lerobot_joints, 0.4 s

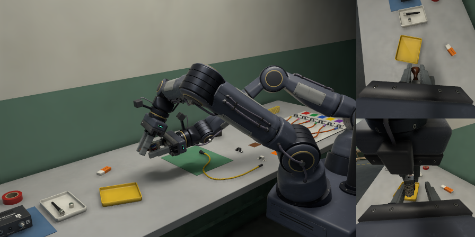R joints -40 80 -1 62 120 36 30, 515 396 920, 23 96 -15, 97 -23 4, 50. L joints 46 38 55 92 98 -80 100, 510 429 935, 12 48 -87, 95 -30 -4, 21. Torso joints 463. Camera -480 1081 1428, 73 -61 -31, -64 -77 -2
{"right_j1.pos": -40.4, "right_j2.pos": 79.9, "right_j3.pos": -0.6, "right_j4.pos": 62.2, "right_j5.pos": 120.0, "right_j6.pos": 35.6, "right_j7.pos": 29.7, "right_grip.pos": 46, "left_j1.pos": 46.4, "left_j2.pos": 37.6, "left_j3.pos": 55.0, "left_j4.pos": 91.8, "left_j5.pos": 97.5, "left_j6.pos": -80.4, "left_j7.pos": 100.5, "left_grip.pos": 19, "t1.pos": 463.0}

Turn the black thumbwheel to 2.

{"right_j1.pos": -39.4, "right_j2.pos": 77.9, "right_j3.pos": -0.6, "right_j4.pos": 65.8, "right_j5.pos": 120.9, "right_j6.pos": 37.0, "right_j7.pos": 27.7, "right_grip.pos": 45, "left_j1.pos": 46.5, "left_j2.pos": 37.5, "left_j3.pos": 55.0, "left_j4.pos": 91.9, "left_j5.pos": 97.5, "left_j6.pos": -80.5, "left_j7.pos": 100.3, "left_grip.pos": 0, "t1.pos": 463.0}
